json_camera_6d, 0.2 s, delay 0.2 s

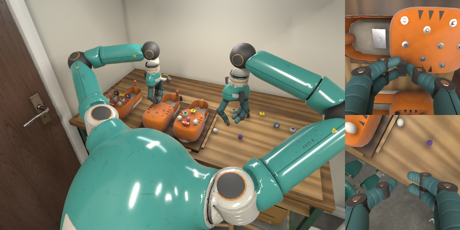R 210 12 759, 3 78 63, 98 -15 14, 16, tips 0 -17 145, 12 16 146, -12 16 147. L -77 -71 986, 4 78 63, -43 58 -69, 6, tips 0 12 145, 12 -11 146, -12 -10 146. Base. Camera 678, -3 -78 -62
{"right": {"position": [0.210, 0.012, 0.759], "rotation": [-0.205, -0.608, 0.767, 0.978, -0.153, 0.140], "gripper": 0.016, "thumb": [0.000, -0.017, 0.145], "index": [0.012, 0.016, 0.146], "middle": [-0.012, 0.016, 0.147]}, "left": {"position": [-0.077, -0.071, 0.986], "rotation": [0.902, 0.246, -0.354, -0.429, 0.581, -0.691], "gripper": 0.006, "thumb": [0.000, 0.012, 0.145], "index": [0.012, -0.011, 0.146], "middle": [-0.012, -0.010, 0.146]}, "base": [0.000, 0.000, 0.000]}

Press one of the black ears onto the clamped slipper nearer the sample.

{"right": {"position": [0.210, 0.012, 0.761], "rotation": [-0.205, -0.607, 0.768, 0.978, -0.153, 0.141], "gripper": 0.017, "thumb": [0.000, -0.018, 0.145], "index": [0.012, 0.016, 0.146], "middle": [-0.012, 0.016, 0.147]}, "left": {"position": [-0.078, -0.074, 0.984], "rotation": [0.902, 0.249, -0.353, -0.431, 0.573, -0.697], "gripper": 0.000, "thumb": [0.000, -0.010, 0.133], "index": [0.012, 0.007, 0.138], "middle": [-0.012, 0.007, 0.138]}, "base": [0.000, 0.000, 0.000]}
